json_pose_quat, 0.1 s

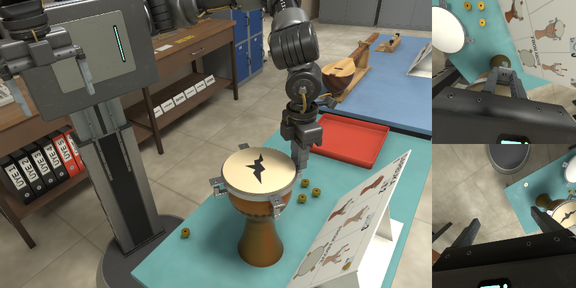R 360 -143 545, 0 0 -100, 0 100 0, 110. L 607 284 297, 0 0 -100, 92 -39 0, 26. Base. Camera 989 -207 780, -69 45 -57, 60 79 -10
{"right": {"position": [0.360, -0.143, 0.545], "rotation": [0.000, 0.000, 1.000, 0.001], "gripper": 0.110}, "left": {"position": [0.607, 0.284, 0.297], "rotation": [0.001, -0.834, -0.552, -0.002], "gripper": 0.026}, "base": [0.000, 0.000, 0.000]}

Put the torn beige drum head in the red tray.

{"right": {"rotation": [0.001, 0.000, 1.000, 0.001]}, "left": {"position": [0.606, 0.283, 0.314], "rotation": [-0.001, -0.834, -0.552, 0.000], "gripper": 0.000}}
